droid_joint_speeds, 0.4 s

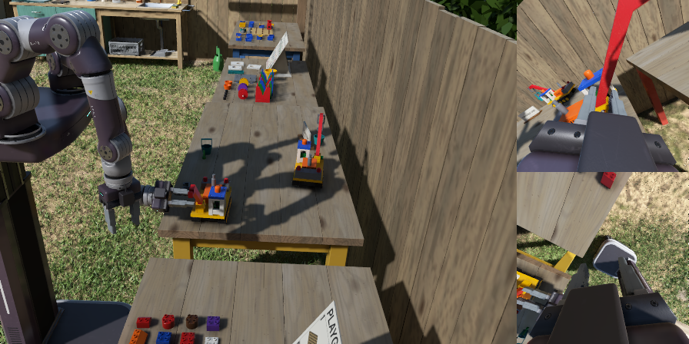R joints 20 24 44 104 2 9 27, 343 -290 981, 0 1 -100, -75 -67 0, 56. L joints -44 82 54 42 41 -89 -43, 486 -23 905, 100 -6 0, -5 -74 -67, 26. Torso joints 871. Base. Camera 680 -1305 1677, 1 89 -46, 100 1 4

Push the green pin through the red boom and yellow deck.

[0.00, 0.00, 0.00, 0.00, -0.01, 0.00, 0.01, 0.41, -0.14, -0.06, 0.11, 0.08, 0.14, -0.08, 0.09, 0.72, 0.000, 0.000, 0.000, 0.000]
